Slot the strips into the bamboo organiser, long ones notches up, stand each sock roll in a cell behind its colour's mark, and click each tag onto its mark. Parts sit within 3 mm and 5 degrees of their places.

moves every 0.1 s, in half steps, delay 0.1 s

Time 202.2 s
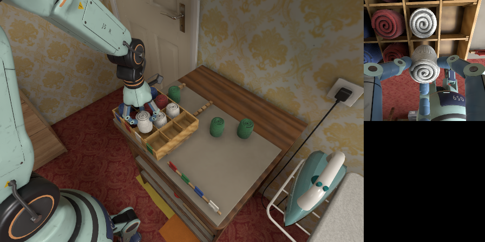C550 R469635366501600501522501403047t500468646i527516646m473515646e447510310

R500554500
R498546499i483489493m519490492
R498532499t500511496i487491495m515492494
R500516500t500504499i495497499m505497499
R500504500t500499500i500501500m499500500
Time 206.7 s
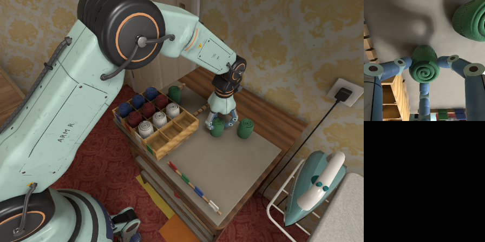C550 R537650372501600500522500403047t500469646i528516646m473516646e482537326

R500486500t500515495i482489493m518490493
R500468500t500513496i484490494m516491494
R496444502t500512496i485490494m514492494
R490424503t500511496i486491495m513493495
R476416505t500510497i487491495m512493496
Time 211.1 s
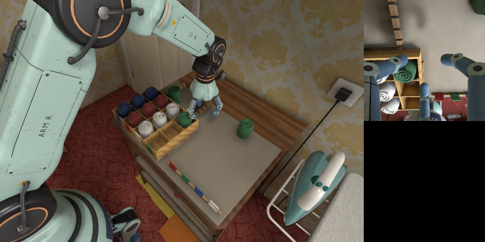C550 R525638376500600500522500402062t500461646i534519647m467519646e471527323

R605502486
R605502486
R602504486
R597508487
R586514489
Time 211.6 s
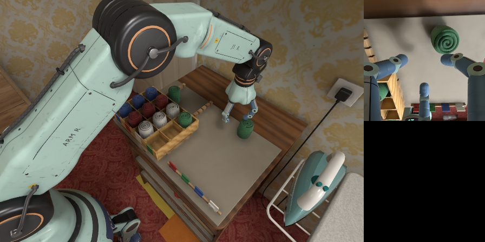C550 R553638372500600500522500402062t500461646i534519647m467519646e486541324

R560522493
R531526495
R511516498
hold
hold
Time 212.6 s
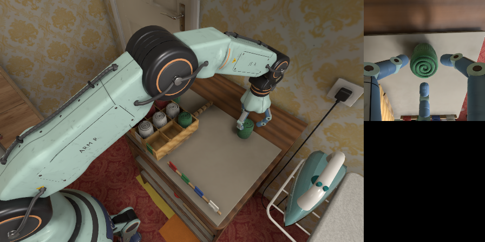C550 R565647370501600500522500402058t500464646i532518647m468518646e495554325

R497516500t500504500i496498500m504498500
Rt500503499i496498499m504498499
R501500498t500511497i485492495m514492495
Rt500519493i475486489m523486489
Rt500521492i474485487m525485488
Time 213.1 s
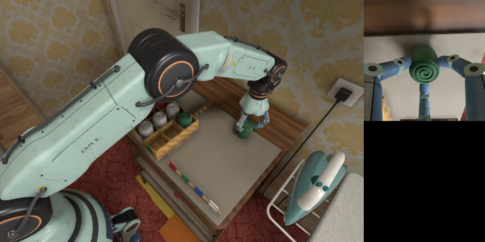C550 R564650370501600500522500402048t500468646i528516646m472516646e496555326

Rt500518493i476487489m523487490
R500490500t500516494i480489491m520489491
R500474500t500514495i481489492m519490492
R497452500i482490493m518491493
R490428500t500513495i483490493
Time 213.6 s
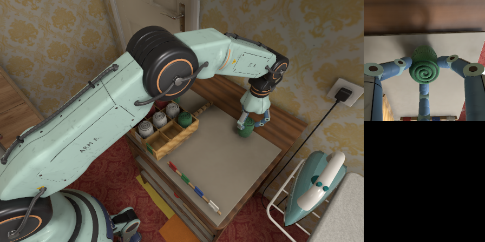C550 R564646370501600500522500402047t500469646i527515646m473515646e495554326

R476416499m517491494
R454416498t500513496
R434430495
R415454494
R405474494
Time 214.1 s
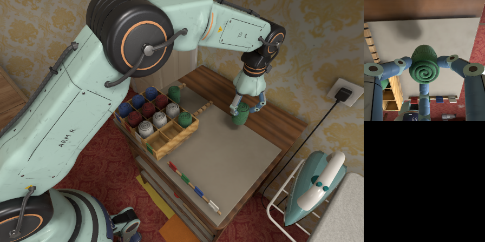C550 R553626369502600501522500402047t500469646i528515646m473515646e486538322

R400488493
R398496494t500512496i484491494m516492494
R399500495
R400500493i485492494m515492494
R400500493
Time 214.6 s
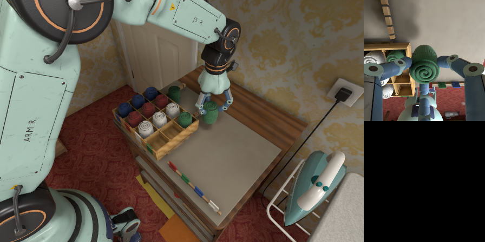C550 R525623368502600501522500403047t500469646i528515646m473516646e469521316

R400502493
R405508494
R414518496
R424532495
R445540497
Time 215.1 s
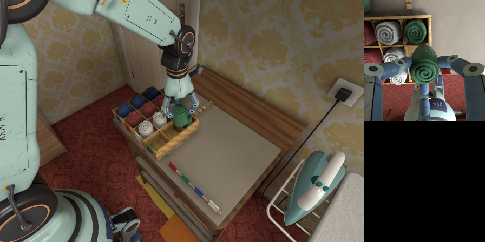C550 R499626366502600501522500403047t500469646i528516646m473516646e455513311

R471538499
R491526498
R498512499
hold
R500500500500502500500
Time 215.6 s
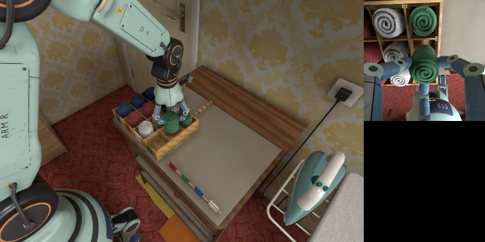C550 R493634366501600500522500403047t500469646i528516646m473516646e455513312

hold
hold
R500518500
R500540500
R500552500
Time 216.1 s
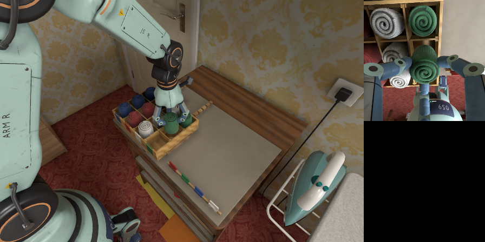C550 R493637366501600500521500402047t500469646i528516646m473516646e456514313

R500554500
R498546499
R498530499t500509497i488493496m512494496
R500516500t500503499i496498499m504498499
Rt500499500i501501500m499501500
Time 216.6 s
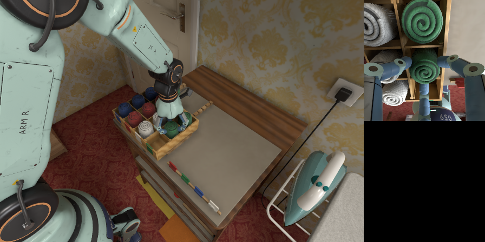C550 R493648366501600500521500402047t500469646i528516646m473516646e460519319

Rt500497500i503502500m497502500
Rt500497500
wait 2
Rt500499500i501501500m499501500
Rt500499500
Rt500499500
hold
R500496500t500497500i502501500m498501500
R500482500
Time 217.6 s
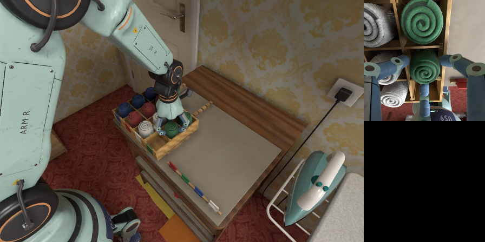C550 R493648366501600500521500402057t500464646i532518646m469518646e461519320

R500466500
R500460507500496500500
R500462520500492500500
R501474546500482500500
R502484571500472500500
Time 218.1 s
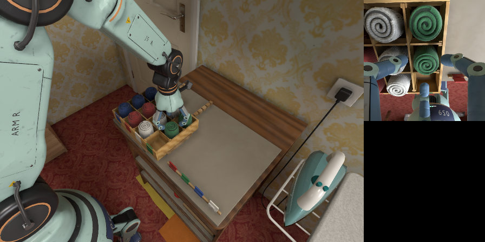C550 R493640368501600501524500403061t500461646i533519646m467519646e458516317

R501492586500466500500
R500496590500464500500
R499498592500464500500
R501500593500464500500
R502502591502464501500
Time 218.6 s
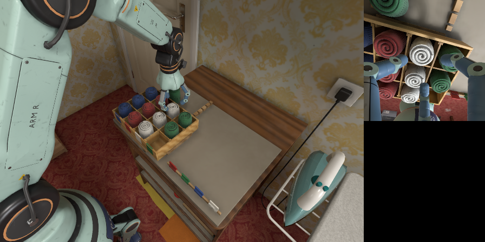C550 R493638390501600500553500415061t500461646i533519646m467519646e459523328

R500506590502464501500
R500510587500466500500
R502516581501468498500
R501522556503478500500
R501524528503488500500
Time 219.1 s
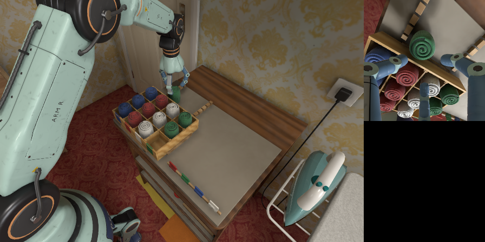C550 R493640415501600500578499437061t500461646i533519646m467519646e461538344

R500514510
hold
R500500500
hold
R500502500
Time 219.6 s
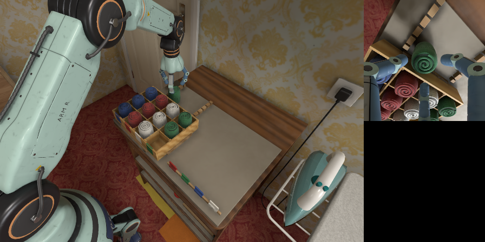C550 R493643419501600501581500442061t500461646i533519646m467519646e462541347

R500514500
R500528500t500504500i496498500m503498500
R500530500
R500526500t500504500i496498500m503498500
R501516498t500504500i496498500m503498500
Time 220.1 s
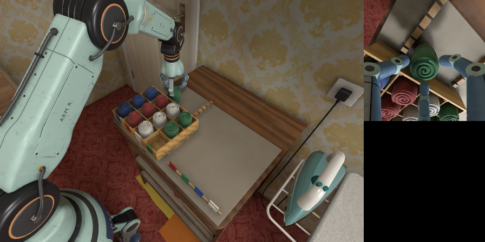C550 R493648419501600501581500442055t500465646i530517646m469518646e462543348

Rt500504500m503498500
Rt500504499i494496498m506497499
Rt500514495i481489492m518490493
R500496500t500523491i471483485m528484486
R500480500t500521491i472484486
R500460500t500520492i474485487m525486488
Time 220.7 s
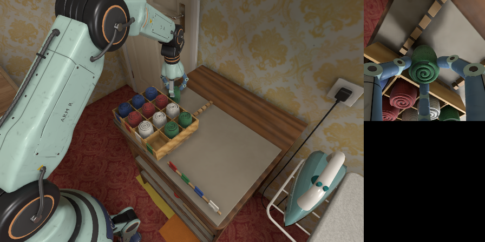C550 R494649419501600501581500441047t500468646i527515646m473515646e463544348

R498432496t500518493i476486488m523487489
R496414485499504502500t500517494i477487490m522488490
R491412461499514502500t500516494i478487490m521488490
R488424436500522500500i479487490m521488491
R485448416500526500500m520489491
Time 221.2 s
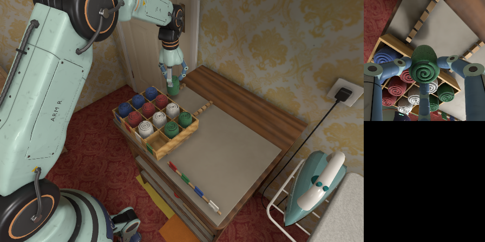C550 R493631414501600501578500438047t500469645i527516646m473516646e460534341

R481472401499532502500t500515495i479488491
R480488396499534502500
R480496396497534500500
R480500393497536500500
R479500394498534499500
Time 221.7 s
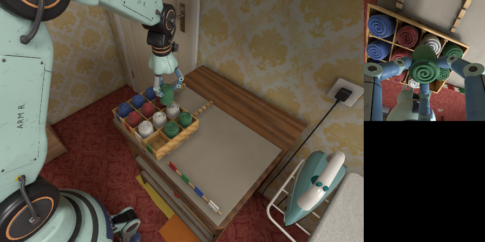C550 R488623391501600502559501419047t500468646i527516646m473516646e454516320

R480504396500532500500
R481510401499532502500
R484524411497530500500
R486538425497524500500
R491540456499514502500
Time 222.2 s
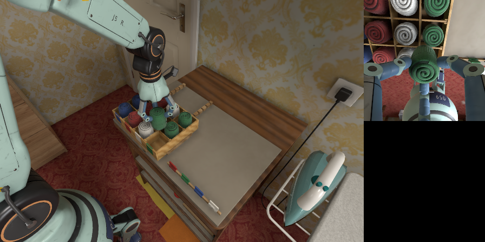C550 R483626360501600501528501404047t500468646i527516646m473516646e446508303

R496536482499506502500
R499522494i480488491m519489492
hold
R500500500
hold
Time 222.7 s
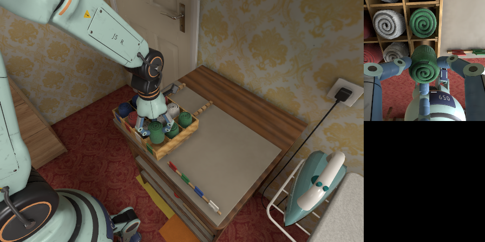C550 R481634354500600501522501402047t500468646i527515646m473515646e448508303

R500504500
R500520500
R500538500
R500550500
R500554500500500497500
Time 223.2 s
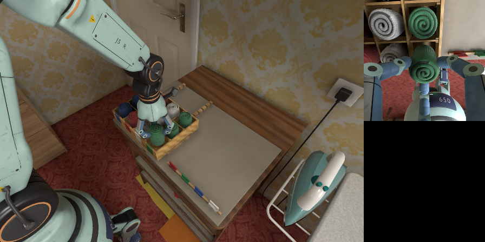C550 R481638354500600501522501402047t500468646i527515646m473515646e450509306

R501544498
R498532499t500512496i485491494m514492494
R500514500t500504499i495497499m505497499
R500504500t500499500i501500500m499500500
Rt500497500i503501500m497501500
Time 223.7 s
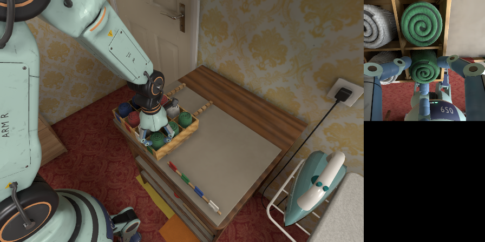C550 R481648354501600500522500402048t500468646i528516646m473516646e455513313

Rm498501500
Ri501501500
Ri501501500m499501500
Rt500499500i501501500
Rm498501500
Rt500499501
Ri501501501m499501501
R500496500
R500482500i501501500
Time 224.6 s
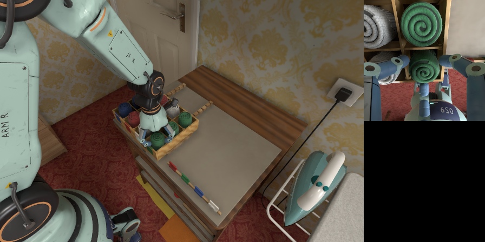C550 R481648354501600500522500402057t500464647i531518646m468518646e455513313

R500468500
R502462497502496501500t500499500
R508464493500490500500t500506500i495497500m506497500
R515474484500478500500t500512500i490494500m511494500
R518486479499468502500t500513500i490494500m511494500
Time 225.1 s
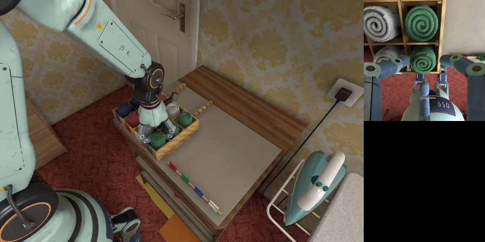C550 R482640353501600501525501403055t500465647i531518646m469518647e451510307

R521492476499464502500t500513500i490494500m511493500
R522494474500464500500t500506500i490495500m505497500
R522496474500464500500t500505500i496498500m505497500
R522498474498464499500i496498500m504498500
R524500475498464499500t500506498i495497498m507496497
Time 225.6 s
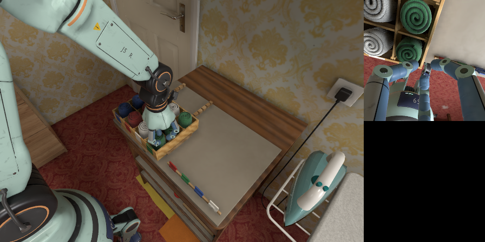C550 R488638346500600501555501417024t500481647i517510647m482510647e451509303

R522500474500464500500t500501499i499499499m502499499
R521500476500464500500i499499500
R521500476500464500500t500498501
R522500474500464500500i500500501
R522500474498464499500
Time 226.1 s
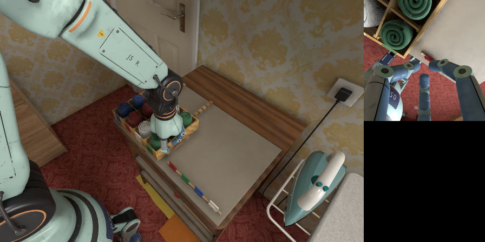C550 R494638339500600501580500440018t500483646i515508646m486508646e452509301

R522500474498464499500
R521500476500464500500
R521500476500464500500
R521500476500464500500
R524500475500464500500
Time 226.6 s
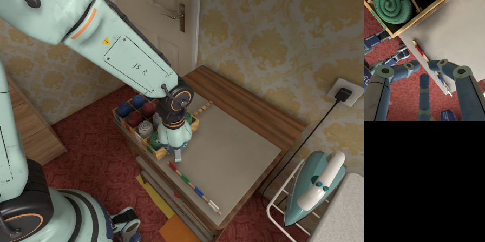C550 R500638332500600501596500471018t500483647i515508647m486508646e453509299

R524500475498464499500
R521500476498464499500
R519500474500464500500
R520500473500464500500
R521500476500466500500
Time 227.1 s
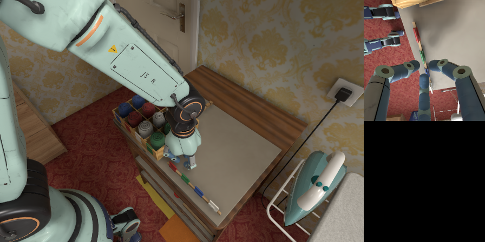C550 R506638325500600501600500506018t500483647i515508647m486508646e455509298

R524500475498464499500
R524502475498464499500
R521504476500464500500
R522506474500464500500
R521512476500466500500
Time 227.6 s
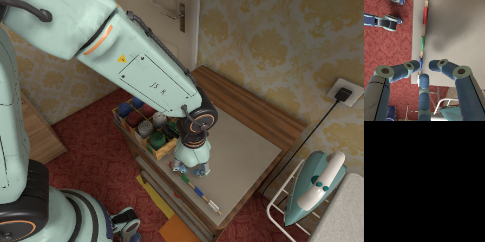C550 R512638318500600501592500539018t500483647i515508647m486508646e458510297

R521518476500466500500
R521530476500464497500
R518540479500468497500
R512542487500480500500
R505536494500492500500
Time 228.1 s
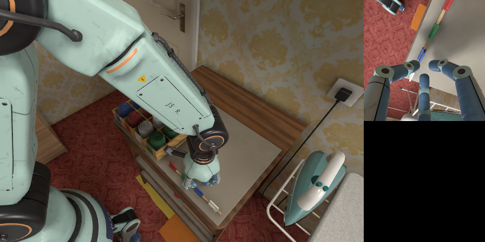C550 R517644312501600501576499565018t500483647i515508647m486508646e466513297

R501522496
hold
R500500500
hold
R502502501
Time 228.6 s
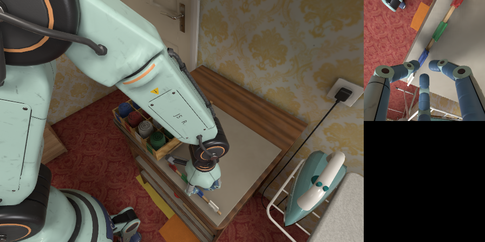C550 R518650310501600501572499570018t500483647i515508647m486508646e470516298

R500516500500498500500
R500530500
R500534500500498500500
R500526500t500505500i495497500m503498501
R500516500
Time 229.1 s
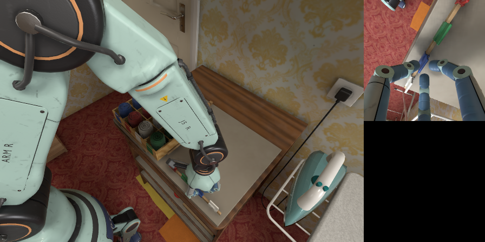C550 R518656310500600501571499571018t500483647i515508647m486508646e474518299

Rt500505500i495497500m504498500
R500502500t500505500i495497500m505497500
Rt500503500i495497500m505497500
Rt500500499i499500499m505497499
Rm506496499
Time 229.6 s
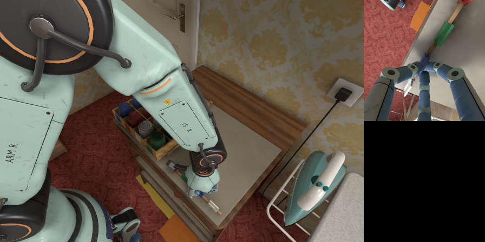C550 R518657310501600501571499571006t500488647i509506648m491506648e476519300

Rt500512494i486491491m513492491
Rt500523488i475485482m522486482
Rt500528482i469481473m528482473
Ri471482474
R502496501t500526483i472482475
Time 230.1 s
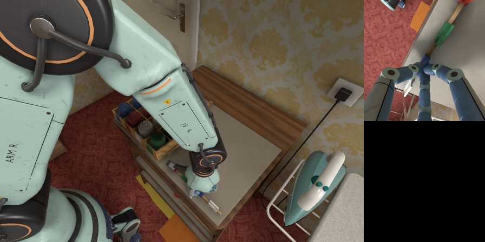C550 R518658310501600501571499571000t500490646i505504645m494504646e476519300

R502482501i471482474
R499462502
R494438505
R485420514m529482473
R469418529
